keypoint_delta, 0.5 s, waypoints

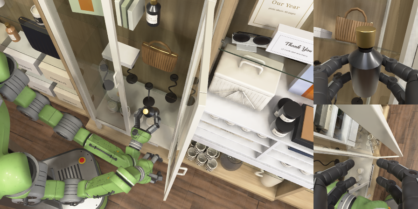R 30 1218 293, 46 80 38, -13 49 -87, 38, tips 18 -27 147, 18 27 147, -18 27 147, -18 -27 146. L 7 1242 549, 40 -19 90, 89 -16 -43, 43, tips 19 28 146, 18 -30 146, -18 -32 146, -18 30 146. Camera 2237, 3 90 43, 100 -3 0

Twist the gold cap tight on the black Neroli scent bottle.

R501446619450523506516494496t500500500i500500500m500500500r500499500 L500535488495501500522491491t500468486i500547477m500547477r500455478
